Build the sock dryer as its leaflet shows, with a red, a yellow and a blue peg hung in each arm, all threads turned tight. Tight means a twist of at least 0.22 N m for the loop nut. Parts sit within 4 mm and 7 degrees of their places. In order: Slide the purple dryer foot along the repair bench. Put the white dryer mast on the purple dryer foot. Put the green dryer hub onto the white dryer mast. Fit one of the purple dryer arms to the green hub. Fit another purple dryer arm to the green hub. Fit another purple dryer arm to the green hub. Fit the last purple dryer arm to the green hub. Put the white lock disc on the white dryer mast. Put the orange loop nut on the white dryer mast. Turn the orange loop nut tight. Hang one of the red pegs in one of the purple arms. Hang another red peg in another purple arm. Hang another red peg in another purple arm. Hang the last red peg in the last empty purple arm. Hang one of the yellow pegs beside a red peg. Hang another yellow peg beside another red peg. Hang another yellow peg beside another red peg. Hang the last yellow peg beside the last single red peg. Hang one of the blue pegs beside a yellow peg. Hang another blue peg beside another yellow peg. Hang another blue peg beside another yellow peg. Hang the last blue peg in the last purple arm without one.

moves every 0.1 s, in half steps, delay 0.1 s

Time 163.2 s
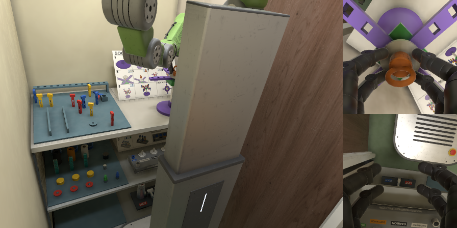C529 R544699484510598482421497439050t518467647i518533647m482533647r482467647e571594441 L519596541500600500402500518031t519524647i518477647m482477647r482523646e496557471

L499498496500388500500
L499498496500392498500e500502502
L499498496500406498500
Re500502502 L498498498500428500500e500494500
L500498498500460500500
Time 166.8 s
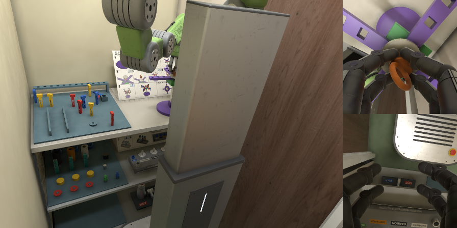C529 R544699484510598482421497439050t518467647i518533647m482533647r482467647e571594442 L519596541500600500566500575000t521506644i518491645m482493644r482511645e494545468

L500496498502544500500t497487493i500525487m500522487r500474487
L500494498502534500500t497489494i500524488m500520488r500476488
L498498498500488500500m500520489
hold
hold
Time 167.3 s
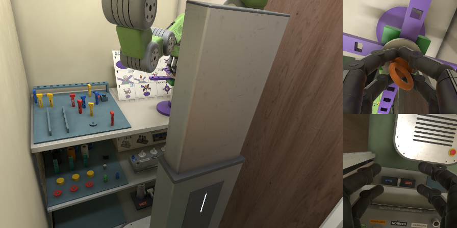C529 R544699484510598482421497439050t518467647i518533647m482533647r482467647e571594442 L519596541500600499574501567000t522505643i518491645m482494644r482510645e494544469

hold
hold
L499498496500508500500t497492497i500519491m500515492r500481491
L501498496500518500500t497494498i500517493m500513494r500483493
L500498498502526500500t497495498i500515494m500511494r500485494
L500500498502532500500t497496499i500512496m500508496r500488496
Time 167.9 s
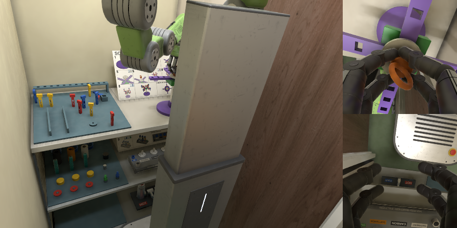C529 R544699484510598482421497439050t518467647i518533647m482533647r482467647e571594442 L519596541499600499581501558000t522505644i518490645m482495645r482510646e495543468

L499500496500530500500t496497499i500512496m500507497r500489496
L499500496500526500500t496499500i500509497m500504498r500491497
L498500498500516500500t496501501i500508498m500502499r500493498
Lt496502501i500506498m500500499r500495498
Lt496503501i500505499m500499500r500496499
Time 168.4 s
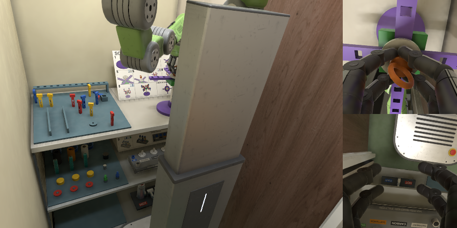C529 R544699484510598482421497439050t518467647i518533647m482533647r482467647e571594442 L519596541500600499590501544000t522504644i518489646m482495645r482511646e494542468

Lt496504501i500504499m500498500r500497499
Lt497504501m500497501
Lt497507502i500500499m500493502r500501500
Lt497514502i500492500m500486502r500507500
Lt497518502i500487500m500481502r500512500
Lt498516501i500487500m500480502r500512500
Lt498511501i500490500m500483501r500508500
Lt499504500i500496500m500494500
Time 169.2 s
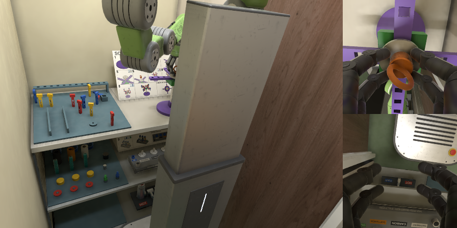C529 R544699484510598482421497439050t518467647i518533647m482533647r482467647e571594442 L519597541499600499590501543033t519524646i518476646m482476647r482523646e494542468

Lt499500500m500499500
Li500501500m500502500
Lm500502500
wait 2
L500490498t500504500i500496500m500496500r500504500
L499478496
L499460496t500504500i500496500r500504500
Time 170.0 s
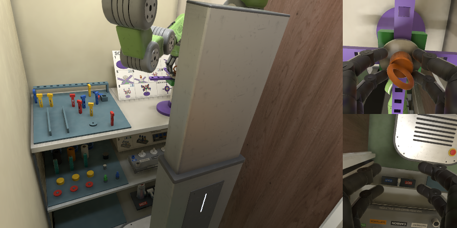C529 R544699484510598482421497439050t518467647i518533647m482533647r482467647e571594442 L519595541499600499590501543036t518526646i518474646m482474647r482526647e495541468

L499444496
L496432498500498500500
L490432497500494500500e497468506
L473450492498484498500e488484502
L453472488498470498500
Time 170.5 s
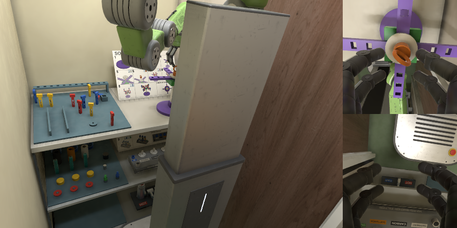C529 R544699484510598482421497439050t518467647i518533647m482533647r482467647e571594442 L517581541500600500589500545042t518529646i518471646m482471647r482529647e493535469

L426498482496452498500
L402518477496438498500
L386530475496428498500
L378534474496422498500
L374536474496420498500
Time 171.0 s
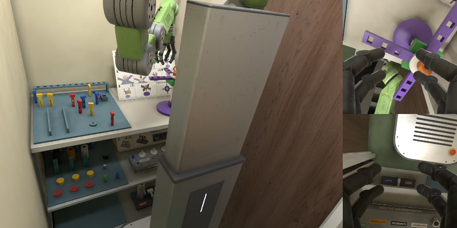C529 R544699484510598482421497439050t518467647i518533647m482533647r482467647e571594442 L494583536503600499555499583042t518529646i518471646m482471647r482529647e481543463

L374536474497420496500e443534472
L376536474497420496500e445528471
Re500500500 L374534474499418496500e447534475
L374534474499418496500
L375534472501420496500
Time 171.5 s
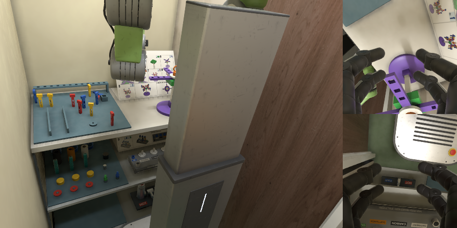C529 R544699484510598482421497439050t518467647i518533647m482533647r482467647e571594442 L462592530509600501484500599042t518529646i518471646m482471647r482529647e466552456

L375536472500420498500
L376534474502420498500
L378534474502418498500
L379534472502420498500
L379534472504420501500
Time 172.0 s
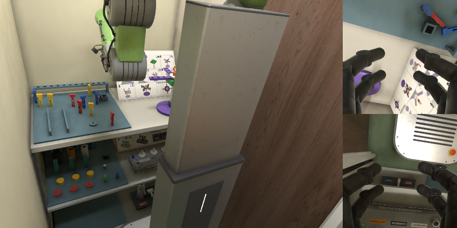C529 R544699484510598482421497439050t518467647i518533647m482533647r482467647e571594442 L429602524509599509422501562042t518529646i518471646m482471647r482529647e454563451

L378534474504420501500
L378538474504420501500
L382544475504422501500
L396556478504430502500
L413564483503440504500
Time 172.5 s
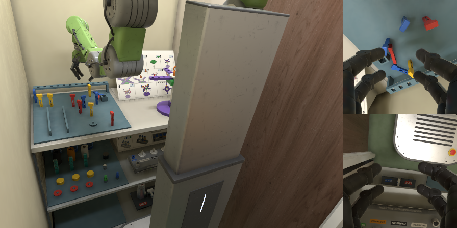C529 R544699484510598482421497439050t518467647i518533647m482533647r482467647e571594442 L400612519502599515400502502042t518529646i518471646m482471647r482529647e444567449

L441566486503458504500
L463560491504474502500
L484542496502488502500
L498524500
L504510501
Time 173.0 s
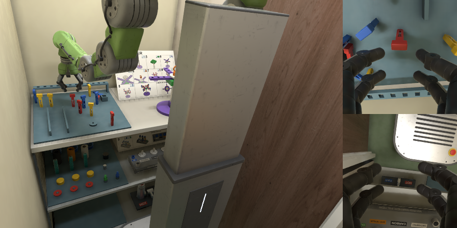C529 R544699484510598482421497439050t518467647i518533647m482533647r482467647e571594441 L384628516496599516405501467042t518529646i518471646m482471647r482529647e439571448

hold
hold
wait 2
L504498501
L506498501
hold
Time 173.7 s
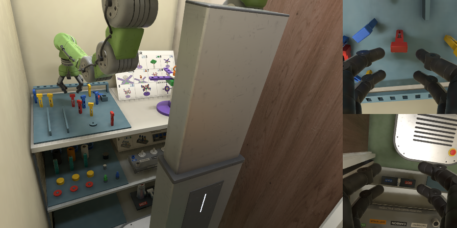C529 R544699484510598482421497439050t518467647i518533647m482533647r482467647e571594442 L384629516495598517405501468042t518529646i518471646m482471647r482529647e440571448

hold
hold
L500512500500498500500
L498524502
L500524500
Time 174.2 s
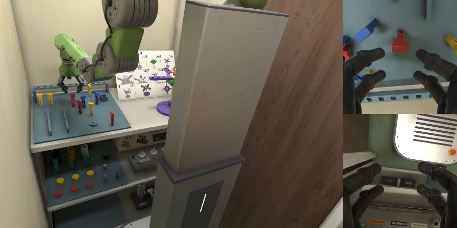C529 R544699484510598482421497439050t518467647i518533647m482533647r482467647e571594442 L385630516495599516406501467042t518529646i518471646m482471647r482529647e439572449

L500516498500500502500
L502508498
hold
hold
hold
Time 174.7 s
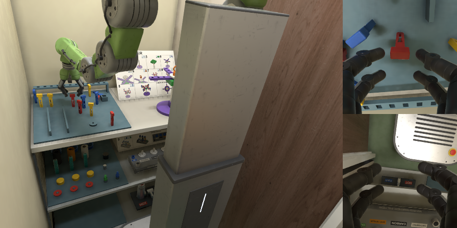C529 R544699484510598482421497439050t518467647i518533647m482533647r482467647e571594442 L384634516494599516406500467042t518529646i518471646m482471647r482529647e440572449

Lt500498500i500502500m500503500r500497500
Lt500492500i500508500m500509500r500492500
Lt500488500i500512500m500512500r500488500
Lt500488500i500512500m500512500r500488500
Lt500489500i500512500m500511500r500488500
Lt500496498i500507497m500507497r500493497
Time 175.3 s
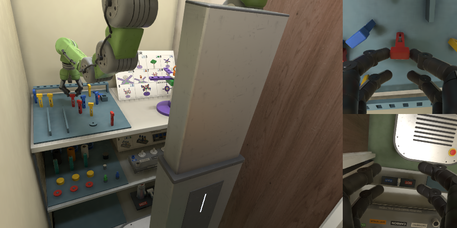C529 R544699484510598482421497439050t518467647i518533647m482533647r482467647e571594442 L384634516494599516406500467022t518518647i518480648m482484647r482516647e440572449

Lt500486493i500523489m500519490r500482490
Lt500477487i500536479m500529481r500472482
L500496498t500474486i500537479m500528482r500473483
L500488498t500471485i500538478m500525485r500476486
L502478498t500472486i500538479m500524486
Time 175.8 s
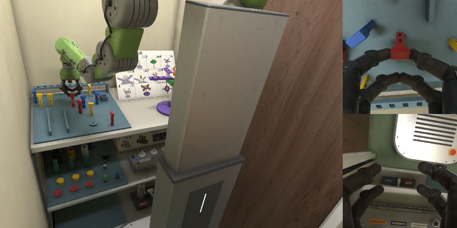C529 R544699484510598482421497439050t518467647i518533647m482533647r482467647e571594442 L384633516494599516406500467020t518517646i518482646m482495641r482505641e440572449

L506458499
L510438501
L527420510
L548412516
L577416526500498500500
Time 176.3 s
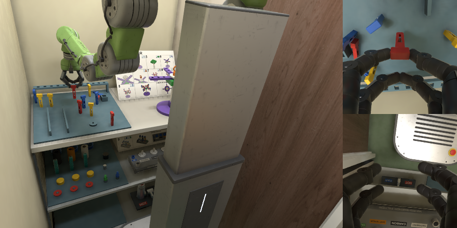C529 R543699484510598482421497439050t518467647i518533647m482533647r482467647e571594442 L390617518494598517406500467019t518517646i518482646m482495641r482505641e442570449

L600428535
L618444541500498498500
L623456544498498498500
L625462544498498498500
L627464545498498498500
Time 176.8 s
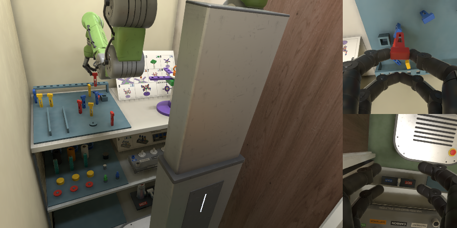C529 R544699484510598482421497439050t518467647i518533647m482533647r482467647e571594442 L418602529493598517406500465019t518517646i518482646m482495641r482505641e454568453

L627464545500496498500e547480524
Re500500502 L625462544
L626462542500498498500
L624464542500498498500
L624462542
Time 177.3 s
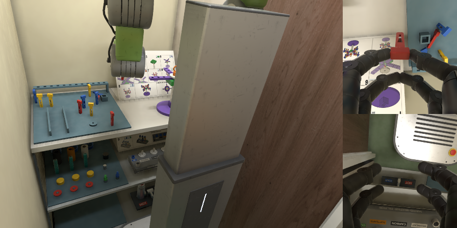C529 R544699484510598482421497439050t518467647i518533647m482533647r482467647e571594442 L448594539493598516407500463019t518517646i518482646m482495641r482505641e464565459

L624464542500498500500
L624464542
L624462542500498498500
L622462540502496498500
L622462540
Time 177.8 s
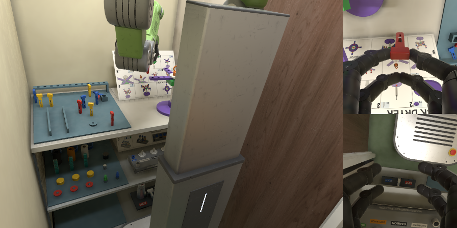C529 R544699484510598482421497439050t518467647i518533647m482533647r482467647e571594442 L484584552493598516408500460019t518517646i518482646m482495641r482505641e481554472

L614464537502498498500
L602468535
L577482526
L554494517502500498500
L527506508
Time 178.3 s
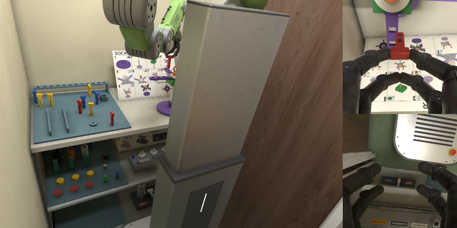C529 R544699484510598482421497439050t518467647i518533647m482533647r482467647e571594442 L508578560493598516409500459019t518517646i518482646m482495641r482505641e494543480

L510512501
hold
L498502498
hold
hold
hold
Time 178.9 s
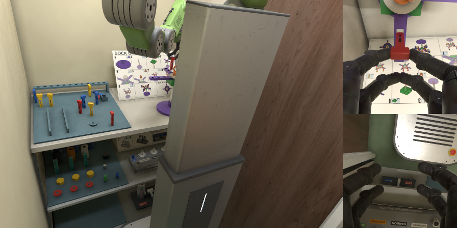C529 R544699484510598482421497439050t518467647i518533647m482533647r482467647e571594442 L510580561493598516409501459019t518517646i518482646m482495641r482505641e494544481

hold
L497498496
L495498493
hold
hold
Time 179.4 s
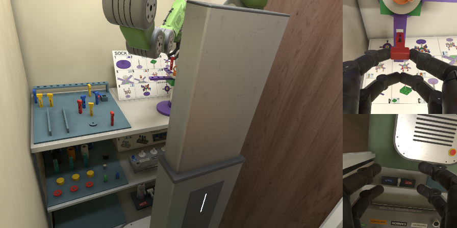C529 R544699484510598482421497439050t518467647i518533647m482533647r482467647e571594442 L509580561494598517409501459019t518517646i518482646m482495641r482505641e494545480

hold
L500508498
L502516498500502502500
L502518498
L500516498
L498516498
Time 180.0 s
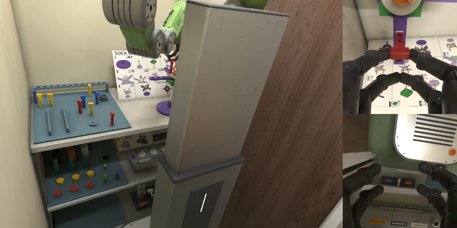C529 R544699484510598482421497439050t518467647i518533647m482533647r482467647e571594442 L510583561493598516408500460019t518517646i518482646m482495641r482505641e495546480

L499516496
L499510496
hold
hold
L499514496
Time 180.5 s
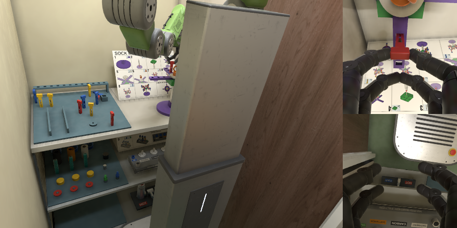C529 R544699484510598482421497439050t518467647i518533647m482533647r482467647e571594442 L510586561493598516409500460019t518517646i518482646m482495641r482505641e494547480

L499532496
L498546498
L498548498
L498540498
L499526496
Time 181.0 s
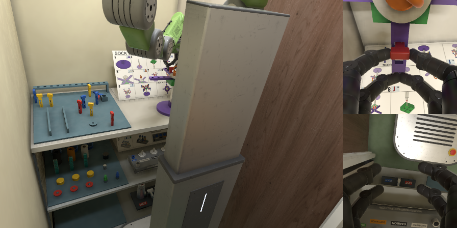C529 R544699484510598482421497439050t518467647i518533647m482533647r482467647e571594442 L510597561493598516409500460019t518517646i518482646m482495641r482505641e494552478

L501510496
hold
hold
hold
Lt500486495i500521492m500513494r500487494
Lt500499500i500501500m500501500r500499500
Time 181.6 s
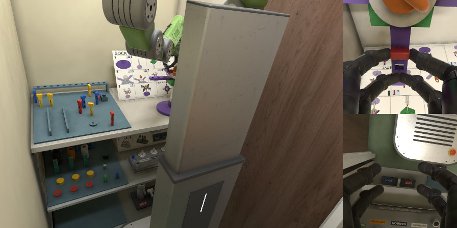C529 R544699484510598482421497439050t518467647i518533647m482533647r482467647e571594442 L510599561493598516409500460020t518517646i518482646m482495642r482505641e494553478

Lt500501500i500499500m500499500r500501500
Lt500501500i500499500m500499500r500501500
Lt500502499i500499499m500499499r500501499
Lt500502499i500498499m500498499r500502499
Lt500509500i500491500m500485502r500513502
Lt500510501i500490501m500482504r500517504
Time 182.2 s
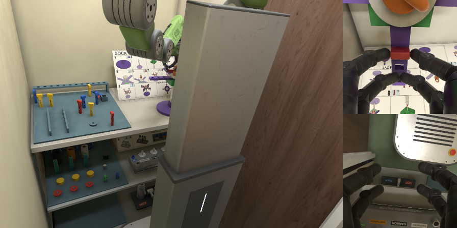C529 R544699484510598482421497439050t518467647i518533647m482533647r482467647e571594442 L510599561493598516409500460029t518522646i518477646m482490642r482510642e494553478

Lt500507501i500494501m500483504r500517504
Lt500502500m500489502r500511502
Lm500494501r500506501
Lr500504501
L498494498
